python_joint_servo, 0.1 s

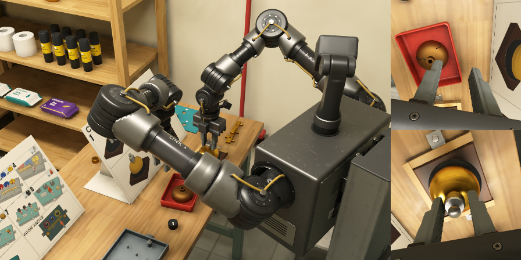R joints 118 2 -128 101 -50 21 -93, 504 -62 927, 0 0 -100, -99 -16 0, 31. L joints 120 24 -115 113 -68 20 -90, 483 177 992, 0 0 -100, 100 4 0, 36. Torso joints 692. Base. Camera -363 864 1929, 57 -57 -59, -71 -71 -1
right.servo_j([2.054, 0.041, -2.226, 1.761, -0.869, 0.362, -1.615])
right.gripper.move(0.031)
left.servo_j([2.091, 0.419, -2.009, 1.979, -1.187, 0.347, -1.579])
left.gripper.move(0.036)
torso.move(0.692)
base.move(0.000, 0.000, 0.000)

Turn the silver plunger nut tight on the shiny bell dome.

right.servo_j([2.064, 0.034, -2.246, 1.762, -0.844, 0.368, -2.115])
